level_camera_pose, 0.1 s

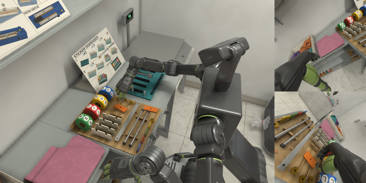R -83 910 935, -26 96 9, -40 -2 -92, 16, tips 15 32 125, 24 62 125, 7 62 125, -10 40 66, -22 39 60. L -49 773 378, 1 100 0, 95 -1 -31, 96, tips 15 12 123, 21 -106 124, 4 -106 125, -13 -107 122, -28 -104 102. Base. Camera 1792, 0 68 73, 100 0 0
R479727484474596509460498408016t500500500i500500500m500500500r500500500l500500500 L488693344501600500595499469096t500500500i500500500m500500500r500500500l500500500 B500500500

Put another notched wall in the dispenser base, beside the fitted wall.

R473728473475596510460499408015m500500499r500500499
